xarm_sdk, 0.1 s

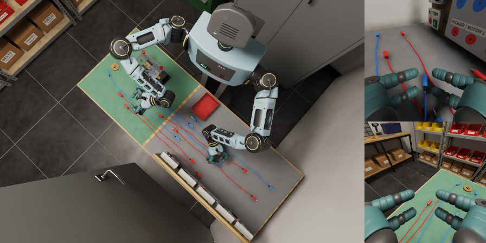R 454 -280 1088, 44 -76 -47, -87 -50 0, 33, tips 19 -24 109, 19 24 109, -19 25 110, -19 -24 110. L 468 315 890, 53 71 -47, 80 -60 0, 20, tips 19 18 109, 19 -19 109, -19 -19 109, -19 19 109. Base. Camera 539 92 2213, -12 -8 -99, -54 84 0
right.set_servo_cartesian([454.3, -279.9, 1088.3, -179.5, -62.0, -60.6])
right.set_gripper_position(247)
right.move_thumb(18.6, -24.4, 109.3)
right.move_index(18.6, 24.4, 109.5)
right.move_middle(-18.6, 24.6, 109.7)
right.move_ring(-18.6, -23.8, 109.6)
left.set_servo_cartesian([467.8, 314.6, 890.1, -179.8, -62.1, 52.9])
left.set_gripper_position(155)
left.move_thumb(18.6, 18.0, 109.0)
left.move_index(18.6, -18.6, 109.0)
left.move_middle(-18.6, -18.6, 109.0)
left.move_ring(-18.6, 18.7, 108.9)
base.move(0.0, 0.0, 0.0)

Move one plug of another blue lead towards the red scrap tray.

right.set_servo_cartesian([454.3, -280.1, 1088.2, -179.5, -62.0, -60.6])
right.set_gripper_position(249)
right.move_thumb(18.6, -24.2, 109.6)
right.move_index(18.6, 24.6, 109.6)
right.move_middle(-18.6, 24.7, 109.5)
right.move_ring(-18.6, -23.8, 109.5)
left.set_servo_cartesian([473.7, 323.8, 878.4, -180.2, -62.3, 53.5])
left.set_gripper_position(79)
left.move_thumb(18.6, 13.0, 106.0)
left.move_index(18.6, -10.6, 105.0)
left.move_middle(-18.6, -10.6, 105.0)
left.move_ring(-18.6, 10.6, 104.9)
base.move(0.0, 0.2, 0.0)
